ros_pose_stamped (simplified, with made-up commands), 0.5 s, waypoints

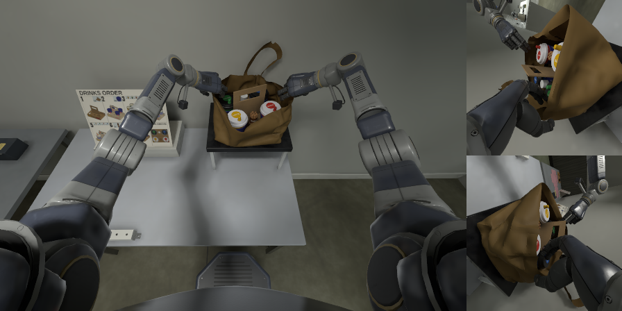R 727 -234 402, 59 8 -80, -15 99 -1, 40, tips 15 19 124, 24 75 125, 6 75 125, -10 40 66, -22 39 59. L 752 81 393, 59 0 -81, 0 100 0, 41, tips 15 -19 124, 24 -75 125, 6 -75 125, -10 -40 66, -21 -39 59. Base. Head 0 56. Camera 109 -1 883, 56 0 -83, 0 -100 0
right_pose: {position: {x: 0.7271, y: -0.2335, z: 0.4017}, orientation: {x: -0.070, y: 0.947, z: 0.020, w: 0.314}}
right_gripper: {position: 0.0404}
right_thumb: {thumb_x: 0.0150, thumb_y: 0.0194, thumb_z: 0.1243}
right_index: {index_x: 0.0241, index_y: 0.0749, index_z: 0.1249}
right_middle: {middle_x: 0.0062, middle_y: 0.0748, middle_z: 0.1249}
right_ring: {ring_x: -0.0103, ring_y: 0.0405, ring_z: 0.0658}
right_little: {little_x: -0.0215, little_y: 0.0388, little_z: 0.0593}
left_pose: {position: {x: 0.7520, y: 0.0813, z: 0.3931}, orientation: {x: -0.001, y: 0.950, z: 0.000, w: 0.311}}
left_gripper: {position: 0.0407}
left_thumb: {thumb_x: 0.0149, thumb_y: -0.0189, thumb_z: 0.1241}
left_index: {index_x: 0.0237, index_y: -0.0745, index_z: 0.1252}
left_middle: {middle_x: 0.0064, middle_y: -0.0746, middle_z: 0.1252}
left_ring: {ring_x: -0.0099, ring_y: -0.0402, ring_z: 0.0661}
left_little: {little_x: -0.0213, little_y: -0.0388, little_z: 0.0594}
base: {forward: 0.0000, left: 0.0000, turn_left: 0.000}
head: {pan: 0.000, tilt: 0.977}

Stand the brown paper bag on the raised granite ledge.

right_pose: {position: {x: 0.6850, y: -0.2520, z: 0.4755}, orientation: {x: -0.070, y: 0.947, z: 0.020, w: 0.313}}
right_gripper: {position: 0.0405}
right_thumb: {thumb_x: 0.0152, thumb_y: 0.0187, thumb_z: 0.1245}
right_index: {index_x: 0.0243, index_y: 0.0756, index_z: 0.1252}
right_middle: {middle_x: 0.0057, middle_y: 0.0749, middle_z: 0.1251}
right_ring: {ring_x: -0.0103, ring_y: 0.0406, ring_z: 0.0657}
right_little: {little_x: -0.0208, little_y: 0.0389, little_z: 0.0590}
left_pose: {position: {x: 0.7102, y: 0.0943, z: 0.4659}, orientation: {x: -0.001, y: 0.951, z: 0.000, w: 0.310}}
left_gripper: {position: 0.0405}
left_thumb: {thumb_x: 0.0148, thumb_y: -0.0190, thumb_z: 0.1241}
left_index: {index_x: 0.0237, index_y: -0.0743, index_z: 0.1252}
left_middle: {middle_x: 0.0062, middle_y: -0.0754, middle_z: 0.1253}
left_ring: {ring_x: -0.0100, ring_y: -0.0408, ring_z: 0.0659}
left_little: {little_x: -0.0211, little_y: -0.0388, little_z: 0.0594}
